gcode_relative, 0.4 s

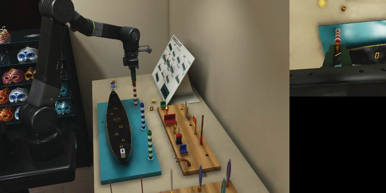R 491 264 188, 0 0 -100, 0 -100 0, 13. Base. Camera 353 -1007 805, 13 86 -50, 98 -18 -5

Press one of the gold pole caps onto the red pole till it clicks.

G91 G1 X0.1 Y-0.1 Z-8.4 A0.0 B0.0 C0.0 S0.0
